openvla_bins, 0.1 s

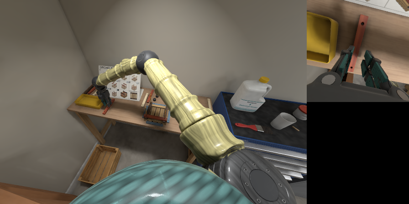R -410 13 991, 0 70 71, 96 19 -20, 31. Base. Head -27 46. Camera 783, 0 -69 -72

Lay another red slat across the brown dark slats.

125 129 130 127 126 127 71 128 128 128 128 128
